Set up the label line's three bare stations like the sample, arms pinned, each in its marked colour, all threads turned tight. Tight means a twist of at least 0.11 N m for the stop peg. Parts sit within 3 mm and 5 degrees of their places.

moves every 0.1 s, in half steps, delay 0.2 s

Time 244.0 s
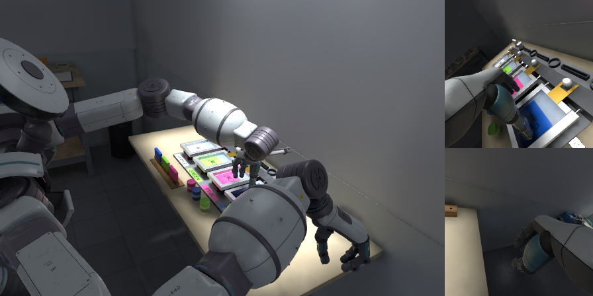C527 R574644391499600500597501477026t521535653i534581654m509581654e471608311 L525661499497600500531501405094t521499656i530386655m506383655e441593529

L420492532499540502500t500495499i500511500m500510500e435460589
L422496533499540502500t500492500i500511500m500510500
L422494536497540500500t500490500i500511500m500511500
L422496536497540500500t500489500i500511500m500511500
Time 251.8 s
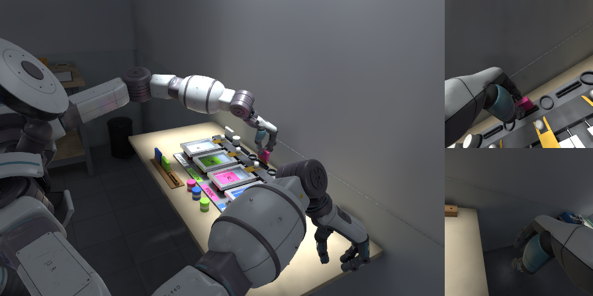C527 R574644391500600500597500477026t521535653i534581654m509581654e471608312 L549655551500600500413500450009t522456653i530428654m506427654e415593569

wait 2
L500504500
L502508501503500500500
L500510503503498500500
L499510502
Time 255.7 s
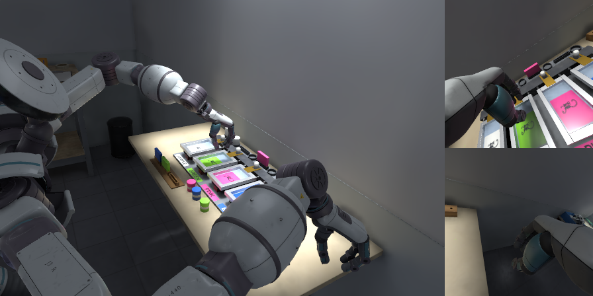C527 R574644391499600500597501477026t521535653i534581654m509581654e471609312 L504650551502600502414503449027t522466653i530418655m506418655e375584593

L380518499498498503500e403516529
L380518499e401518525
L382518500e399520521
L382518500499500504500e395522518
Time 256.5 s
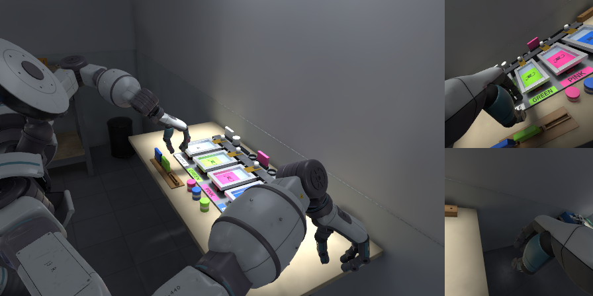C527 R574644391499600500597501477026t521535653i534581654m509581654e471608311 L456656551501600501414502448027t522466653i530418655m506418655e335591603

L470518500
hold
hold
L500500500499500502500
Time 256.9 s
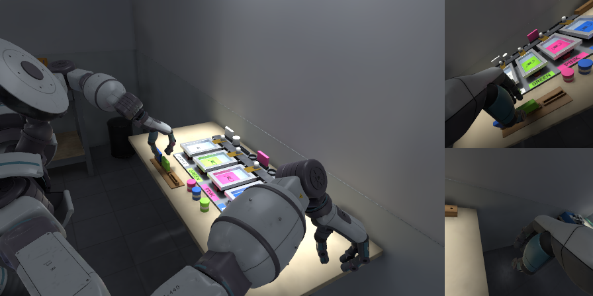C527 R573644391500600500597500477026t521535653i534581654m509581654e471609311 L439661551501600500414501448027t522466653i530418655m506418655e322597604

hold
hold
hold
hold
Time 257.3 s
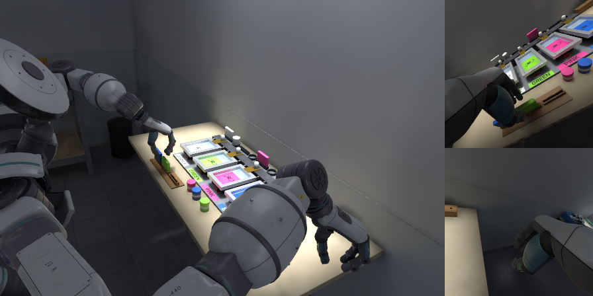C527 R574644391500600500597501477026t521535653i534581654m509581654e471609312 L439661551500600500414500448027t522466653i530418655m506418655e322597604

L513516500
L520530500
L518540499
L510538500
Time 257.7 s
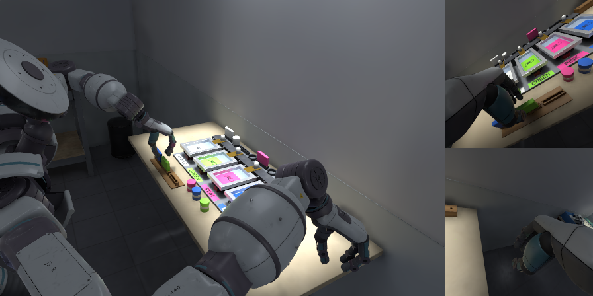C527 R574644391500600500597500477026t521535653i534581654m509581654e471609312 L441663551500600500414500448027t522466653i530418655m506418655e323597604

L503534500
L499530502e504508501
L500520500e502500501
hold
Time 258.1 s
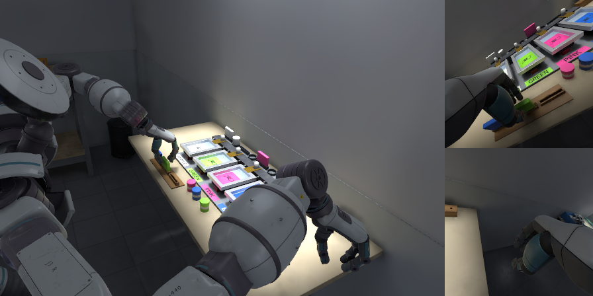C527 R574644391499600500597501477026t521535653i534581654m509581654e471609312 L443671551500600500414500448027t522466653i530418655m506418655e327599605

hold
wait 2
Lt500496500i500505500m500504500
Lt500495500i500506500m500505500
Lt500495500i500506500m500505500
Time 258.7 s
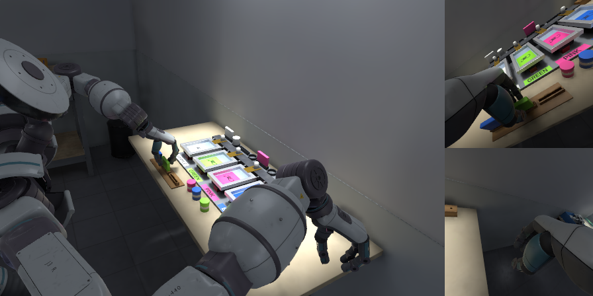C527 R574644391500600500597501477026t521535653i534581654m509581654e471609312 L443672551500600500414500448027t522466653i530418655m506418655e327599605

Lt500496500i500506500m500505500
Lt500497500i500506500m500505500
Lt500497500i500507499m500505499
Lt500501500i500502499m500505500
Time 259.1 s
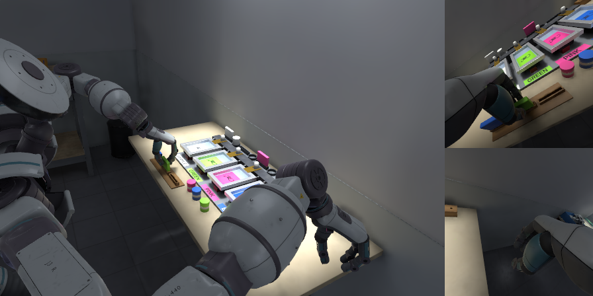C527 R574644391500600500597501477026t521535653i534581654m509581654e471609312 L443672551500600500414500448015t522460653i530425655m506424655e327599605

Lt500499500i500503499m499500500
Lt500492498i499506498m500501499
Lt501485496i499510497m500502498
Lt502481494i499512496m500505498
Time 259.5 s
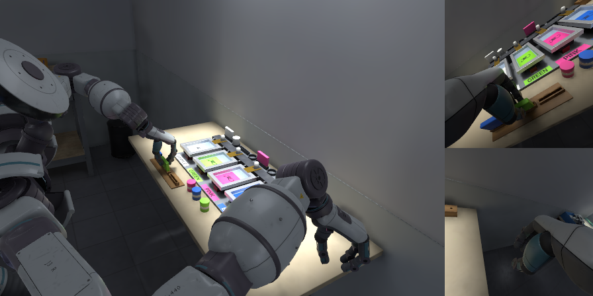C527 R574644391500600500597501477026t521535653i534581654m509581654e471609312 L443672551500600500414500448012t522461654i530429655m506428655e327599605

Li500513496m500505498
L498492499
L498474499i500514495m501505498
L503458502
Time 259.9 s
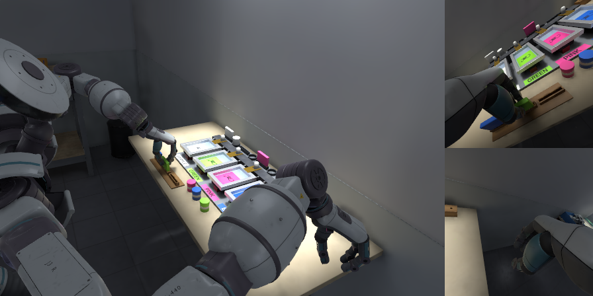C527 R574644391500600500597501477026t521535653i534581654m509581654e471609312 L443672551500600500414500448009t522458653i530429655m506428654e327599605

L509446504
L532444511
L563442520e542464494
L590448531e560460493
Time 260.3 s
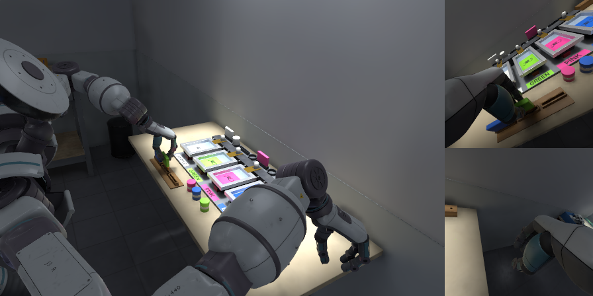C527 R574644391500600500597500477026t521535653i534581654m509581654e471609312 L443665551500600500414500448009t522458653i531430655m506428654e326597604

L606456536e576464490
L609466538e576472490
L609468538501502498500e578478487
L608470540e577482485
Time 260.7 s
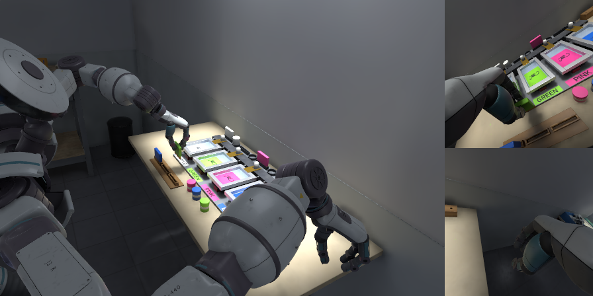C527 R574644391500600500597500477026t521535653i534581654m509581654e471608312 L456656556499600500414499448009t522458653i531430655m506428654e337590603

L611472539e581488483
L612476540e580488481
L614480539e583492477
L612482540e585494474
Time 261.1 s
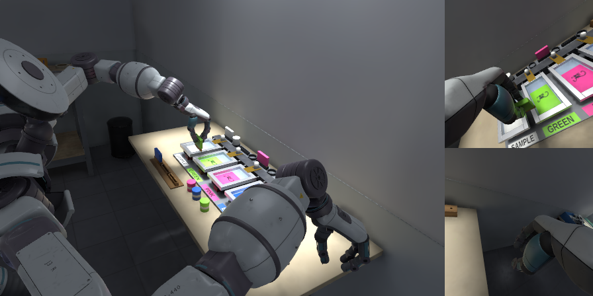C527 R574644391500600500597500477026t521535653i534581654m509581654e471608312 L481648565499600500414499449009t522458653i531430655m506428654e354586600

L612486540e586502473
L612492540e589508469
L614502542501502498500e591508464
L611516539
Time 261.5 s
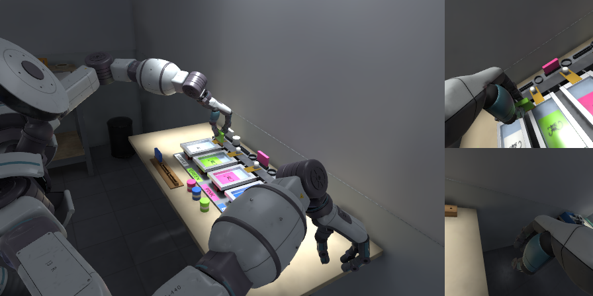C527 R574644391500600500597500477026t521535653i534581654m509581654e471608312 L504645573499600500414499449009t522458653i531430655m506428654e371585595

L601536536
L577552528
L542556517e535530487
L515544507e510516497
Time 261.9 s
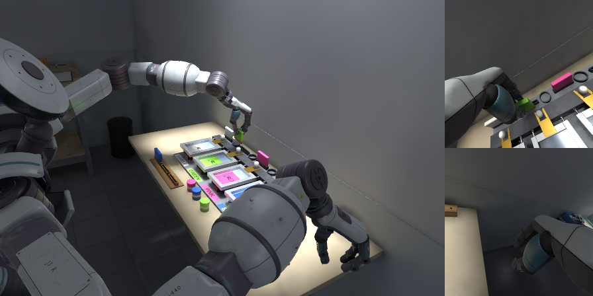C527 R574644391500600500597500477026t521535653i534581654m509581654e471608312 L526647580498600499413498450009t522458653i531430655m506428654e390588587

L500524503
hold
hold
hold
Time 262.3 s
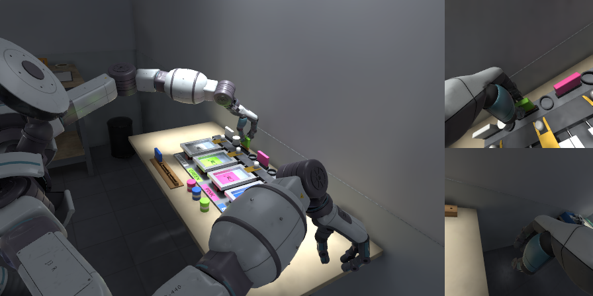C527 R574644391499600500597501477026t521535653i534581654m509581654e471608312 L532655582499600500413499450009t522458653i531430655m506428654e395593585

hold
hold
hold
hold
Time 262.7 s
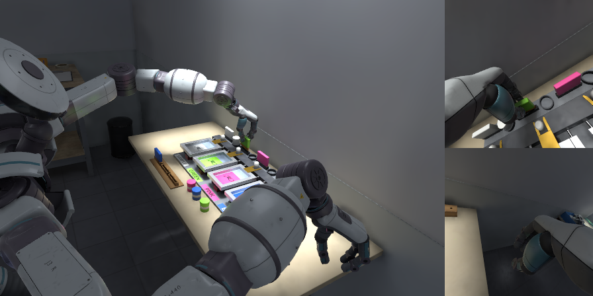C527 R574644391499600500597501477026t521535653i534581654m509581654e471608311 L532656582500600500413500450009t522458653i531430655m506428654e395593585

hold
L502504501500496497500
L502508504500492497500
L502512504500492497500
L502512501
L500514500500498500500
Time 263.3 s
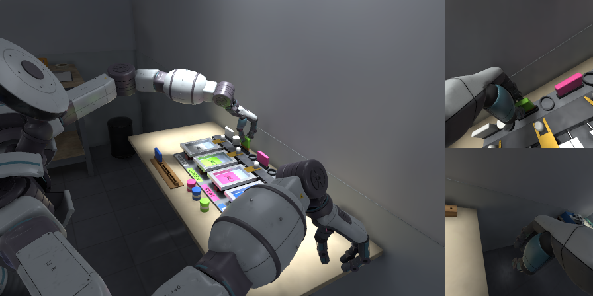C527 R574644391500600500597501477026t521535653i534581654m509581654e471608311 L532656583501600500414501449009t522458653i531430655m506428654e395593586

L500514500
L500514500
L500514500
L500512500
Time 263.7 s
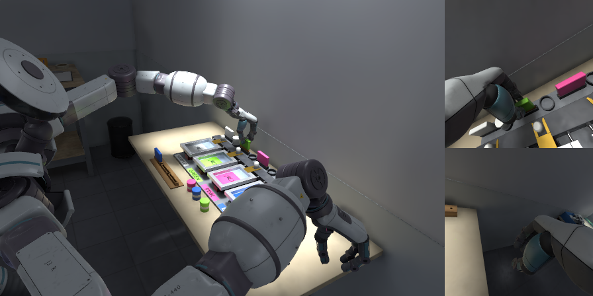C527 R574644391500600500597501477026t521535653i534581654m509581654e471608311 L532659583501600500416501446009t522458653i531430655m506428654e395594586

L500510500
L500506500
L500504500t503483495m500506497
hold
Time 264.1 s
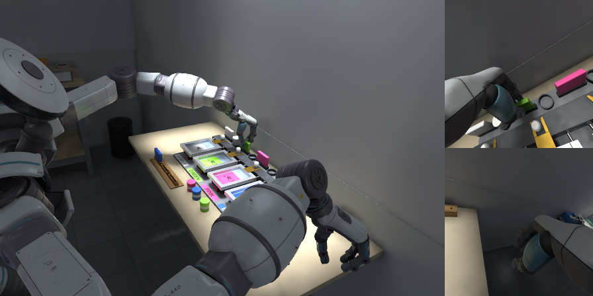C527 R574644391500600500597501477026t521535653i534581654m509581654e471608311 L532661583501600500416501446009t522458653i531430655m506428654e395596586

hold
Lt502491498i499507498m500503499
L502502501t500499500i500499500m500500501
Lt500501500m500499500
hold
L500500500t500500499i500499500m500499500
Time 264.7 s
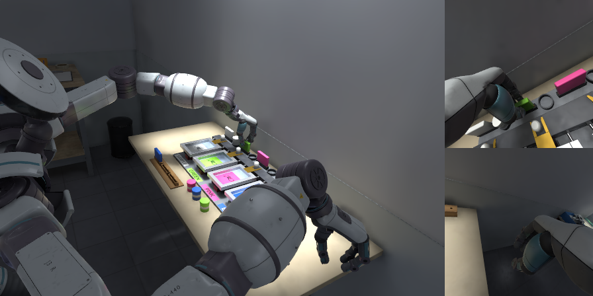C527 R574644391500600500597500477026t521535653i534581654m509581654e471608311 L532661583501600500416501446011t522459653i531429655m506427655e395596586

L500496500t500501500m500498500
L500484500t500504500i500495500m500495500
L500470500t500508500i500490499m500492500
L497458500t500506500e498474496
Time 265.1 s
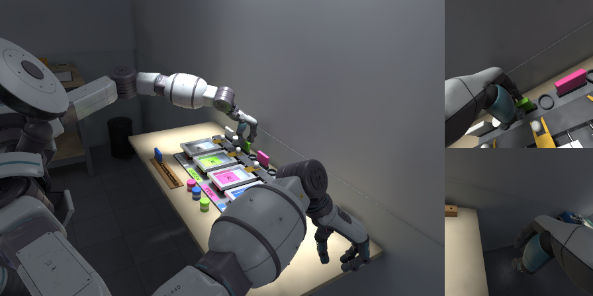C527 R574644391500600500597501477026t521535653i534581654m509581654e471608311 L532661583501600500416501446014t521461653i531427655m506425655e395596586

L491456498t500502500i499495500
L464456495t500499500i499499500
L433460492
L404474490e417480540
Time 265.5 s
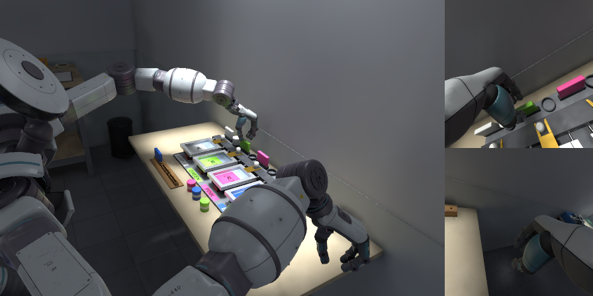C527 R574644391499600500597501477026t521535653i534581654m509581654e471608312 L531653583501600500416501446028t521467653i530418655m506418655e394592585

L391486488e406484541
L385498485e402488539
L385504485e399496536
L385510485498502503500e399504534
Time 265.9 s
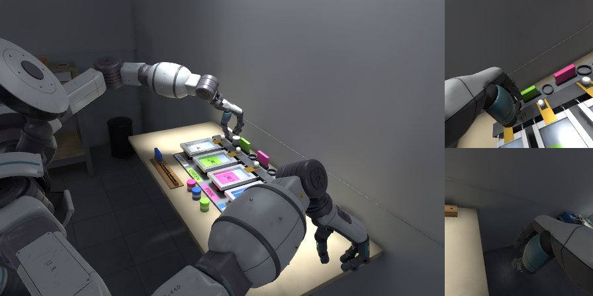C527 R574644391500600500597501477026t521535653i534581654m509581654e471608312 L512648581502600500416502446027t521466653i530418655m506418655e379588593

L385512485e400506529
L384514487e401510525
L385514485500502503500e400516522
L385518485e401520518
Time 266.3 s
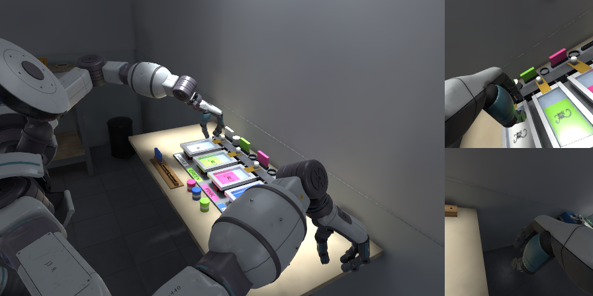C527 R574644391499600500597501477026t521535653i534581654m509581654e471609311 L489650578502600500416502446027t521466653i530418655m506418655e358588600

L387518487e399520514
L385520485e397524510
L385518485e395530506
L385520485e393534502
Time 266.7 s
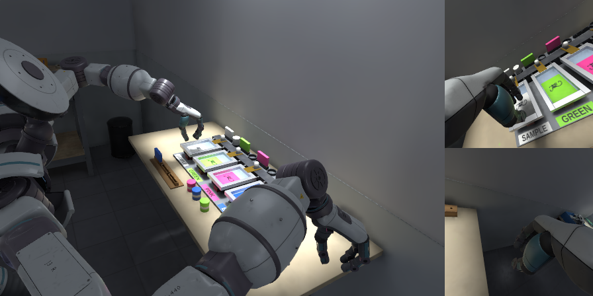C527 R574644391499600500597501477026t521535653i534581654m509581654e471608311 L466653575502600501415502447027t521466653i530418655m506418655e338592603

L387520487e392534496
L390522486498502503500
L397524487
L419526491
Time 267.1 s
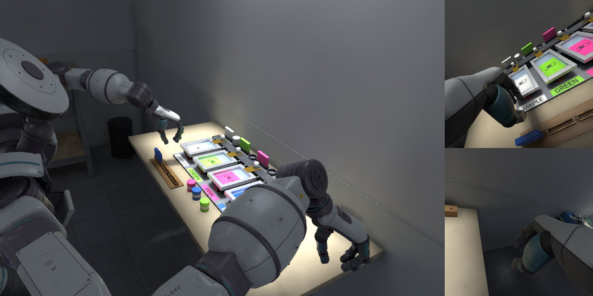C527 R574644391500600500597501477026t521535653i534581654m509581654e471608311 L443657572502600500415502447027t521466653i530418655m506418655e316598604

L445524493
L472518497
L491508498
hold
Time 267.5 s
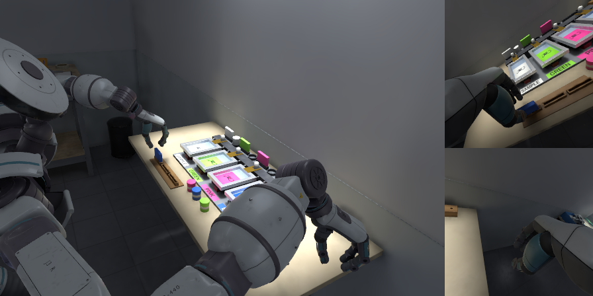C527 R574644391500600500597500477026t521535653i534581654m509581654e471608311 L428662570501600500415501448027t521466653i530418655m506418655e299606601

hold
hold
hold
hold
L510514500502502501500
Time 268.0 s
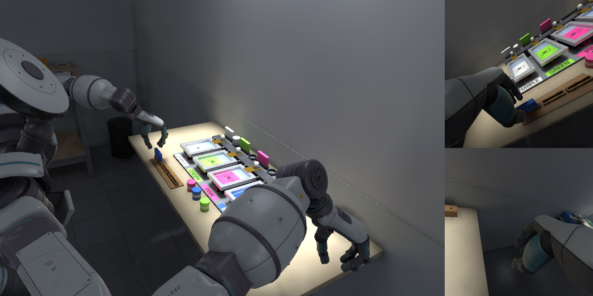C527 R574644391500600500597501477026t521535653i534581654m509581654e471608311 L428662570500600499415500448027t521466653i530418655m506418655e298607601

L517526501502504501500
L517536501
L509536502
L503534500e503504502
L500530500e503498500
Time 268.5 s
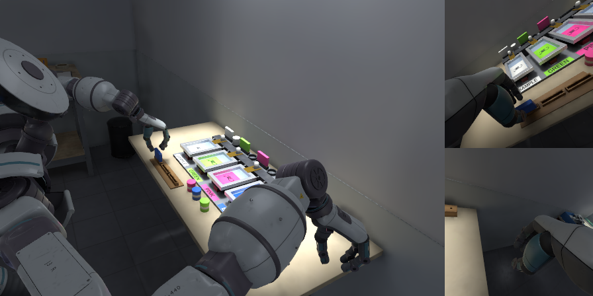C527 R574644391500600500597500477026t521535653i534581654m509581654e471608311 L430666570500600500414500449027t521466653i530418655m506418655e301607602

L500518500
hold
hold
hold
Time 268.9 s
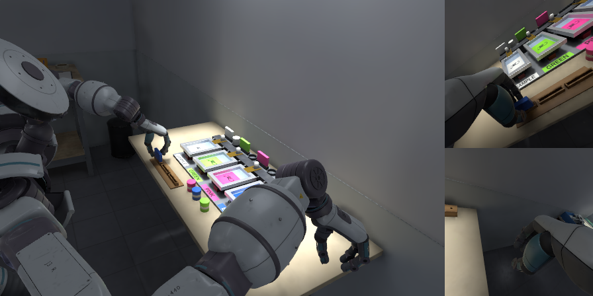C527 R574644391500600500597500477026t521535653i534581654m509581654e471609312 L431672570500600500414500449027t521466653i530418655m506418655e302607602

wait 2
Lt500497500i500503500m500504500
Lt500495500i500505500m500506500
Lm500506500
Lt500496500i500505500m500506500
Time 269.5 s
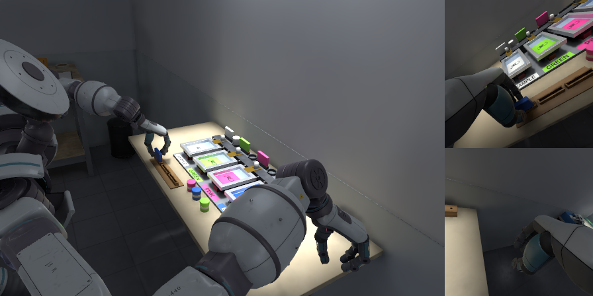C527 R574644391500600500597501477026t521535653i534581654m509581654e471609312 L431672570500600500414500449026t521465653i530419655m506419655e301607602

Lt500496500i500505500m500506500
Lt500496500i500505500m500506499
Lt500499500i500505500m500501499
Li500501500m500501499
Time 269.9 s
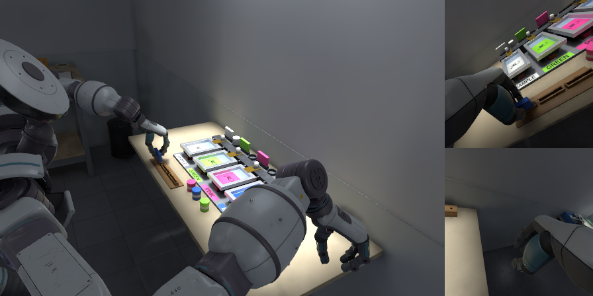C527 R574644391500600500597501477026t521535653i534581654m509581654e471609312 L431672570500600500414500449013t522460653i530426655m506427655e301607602

Lt500493498i500504499m500503499
Lt501486496i500507497m500506498
Lt502481494i500511495m500507497
hold
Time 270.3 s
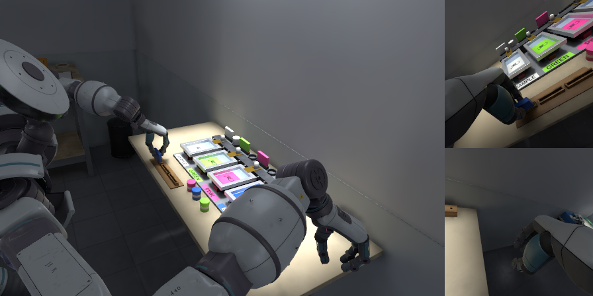C527 R574644391500600500597501477026t521535653i534581654m509581654e471609312 L431672570500600500414500449011t521460653i530428655m506428655e301607602

L500492500i499510496m500507497
L500476500
L504458498
L512448494
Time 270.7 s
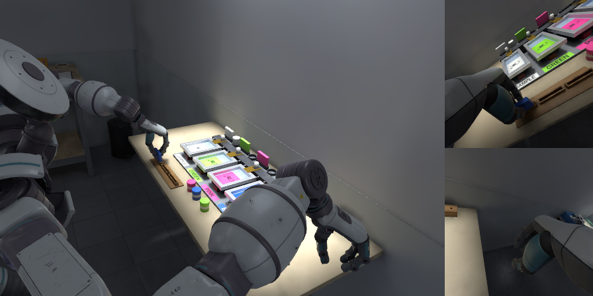C527 R574644391500600500597501477026t521535653i534581654m509581654e471609312 L431672570500600500414500449008t522458653i530429654m506429654e301607602

L535446487
L567450475
L595456464
L609464460e631442507
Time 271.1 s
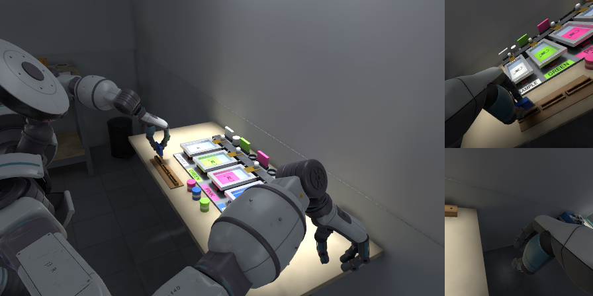C527 R573644391500600500597500477026t521535653i534581654m509581654e471609312 L433663569500600500414500449008t522458653i529429654m505429654e305604602

L610472458e632444498
L610474458501502498500e624450492
L610478458e625460485
L612478459e623464478
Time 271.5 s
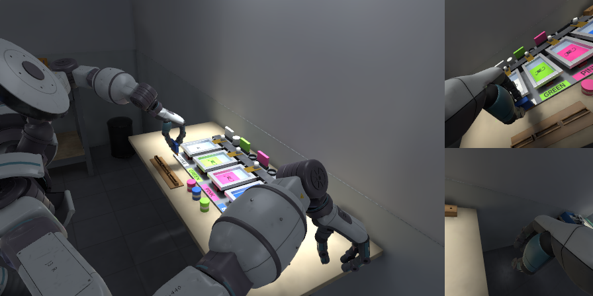C527 R574644391500600500597501477026t521535653i534581654m509581654e471608312 L454655561499600500414499449008t522458653i529429654m505429654e329593604

L612480459e619470473
L612482459e615474467
L611482456e613482463
L613482458e610482458
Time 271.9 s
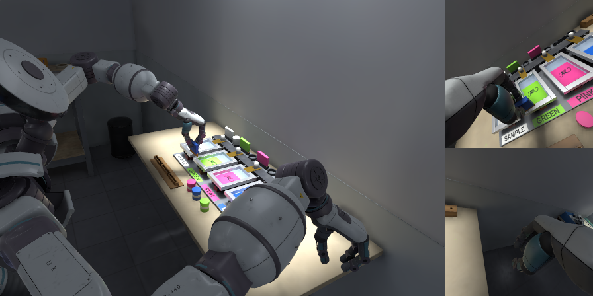C527 R574644391500600500597500477026t521535653i534581654m509581654e471608312 L476651553499600500413500450008t522458653i529429654m505429654e355585600

L612484459e605486454
L612484459e604488449
L612486459e601494446
L612488459e599500442
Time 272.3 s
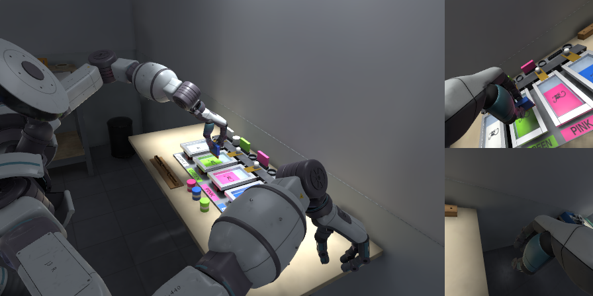C527 R574644391500600500597500477026t521535653i534581654m509581654e471609312 L499647545499600500413499450008t522458653i529429654m505429654e377581591

L612490459e594502439
L613492460e594504433
L613494460t501483495m501506498e592508429
L613498460e591514424
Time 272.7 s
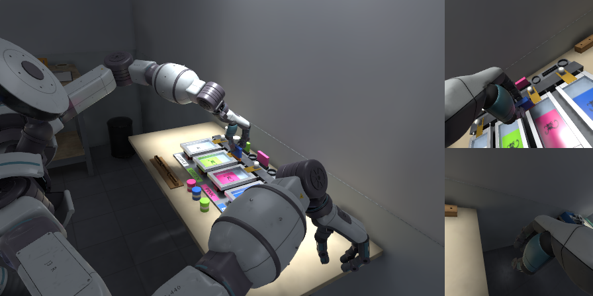C527 R574644391500600500597500477026t521535653i534581654m509581654e471609312 L522645536499600500413499450008t522458653i529429654m505429654e398580579

L612502459e589522419
L613508460e587524413
L610518461
L603534463
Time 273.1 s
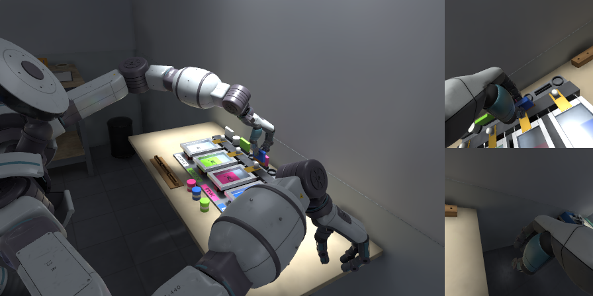C527 R574644391500600500597500477026t521535653i534581654m509581654e471608312 L545644528499600500413499450008t521458653i529428654m506429655e417583563

L581548473
L547554488
L518542499e511522488
Le503504500
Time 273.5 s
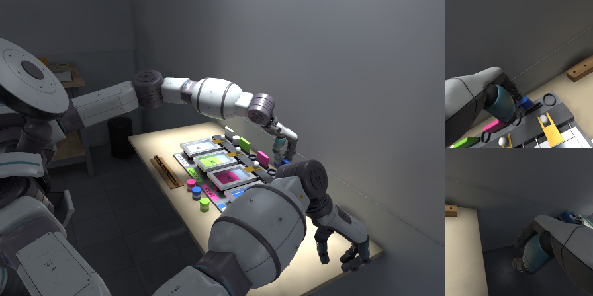C527 R574644391500600500597501477026t521535653i534581654m509581654e471608311 L565650520499600500413499450008t521458653i529428654m506429655e433592545

hold
L500498500
hold
hold
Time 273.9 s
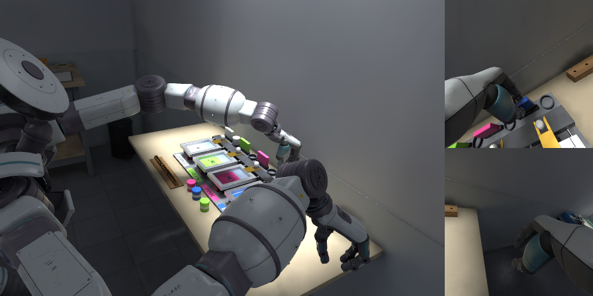C527 R574644391500600500597500477026t521535653i534581654m509581654e471608312 L567655520500600501413500450008t521458653i529428654m506429655e435594543

hold
L499500502
hold
hold
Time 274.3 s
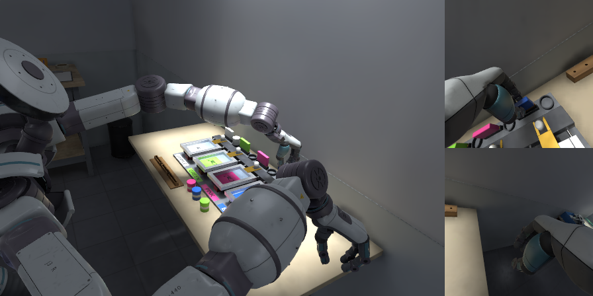C527 R574644391499600500597501477026t521535653i534581654m509581654e471608311 L568655520500600501413501450008t521458653i529428654m506429655e435594543

hold
L502502501500502503500
L502506501501504506500
L503510502502506507500
L503512500
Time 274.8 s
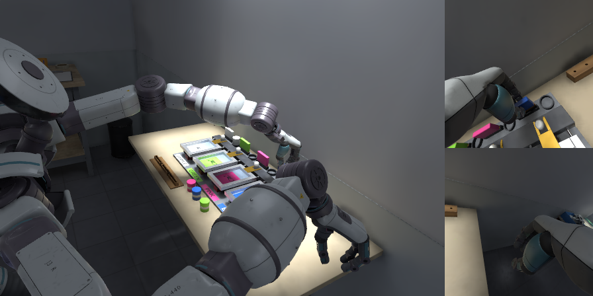C527 R574644391500600500597501477026t521535653i534581654m509581654e471608311 L568656520500600501413500450008t521458653i529428654m506429655e435594543

L503512500502502504500
L502512501502500501500
L500512503
L499512502
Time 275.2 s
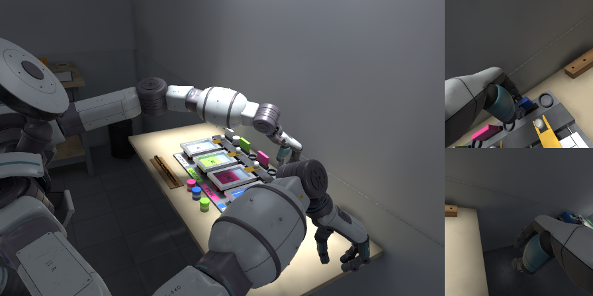C527 R574644391500600500597501477026t521535653i534581654m509581654e471608311 L568658520496600502412498453008t521458653i529428654m506429655e436596541

L499510502
L500510500
L500510500
hold
